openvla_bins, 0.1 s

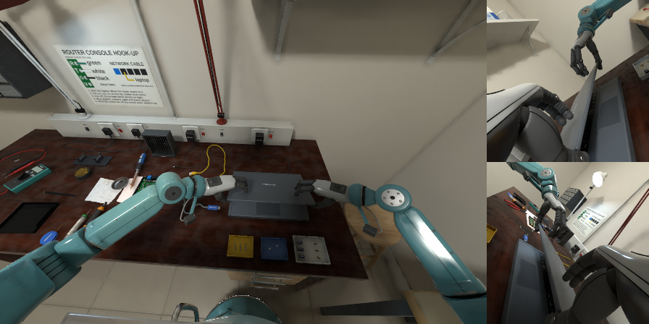R 214 126 557, -36 46 81, -78 -63 2, 53, tips 15 12 124, 21 79 125, 4 79 125. L -25 115 568, 39 49 78, -82 56 6, 52, tips 14 -12 124, 21 -79 125, 4 -79 125. Base. Head 3 47. Camera 1344, 0 -69 -73

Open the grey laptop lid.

126 128 128 128 128 128 130 128 128 128 128 128 128 128 128 128 130 128 128 128 128 128 130 129 127 128 128 128 128 128 128 128 128 128 128 128 128
